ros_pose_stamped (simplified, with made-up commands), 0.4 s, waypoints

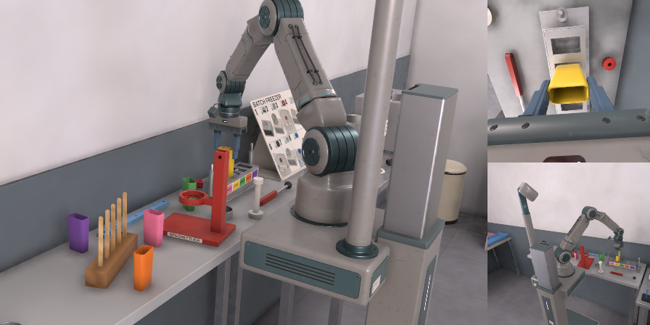R 510 -293 137, 0 0 -100, 100 5 0, 51. Base. Camera -437 1356 701, 45 -84 -30, -87 -49 7
pose: {position: {x: 0.5102, y: -0.2934, z: 0.1375}, orientation: {x: -0.689, y: -0.725, z: 0.000, w: 0.001}}
gripper: {position: 0.0514}
base: {forward: 0.0000, left: 0.0000, turn_left: 0.000}

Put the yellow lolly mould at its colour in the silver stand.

pose: {position: {x: 0.5096, y: -0.2938, z: 0.1018}, orientation: {x: -0.689, y: -0.725, z: -0.001, w: 0.001}}
gripper: {position: 0.0480}
base: {forward: -0.0001, left: 0.0000, turn_left: 0.000}
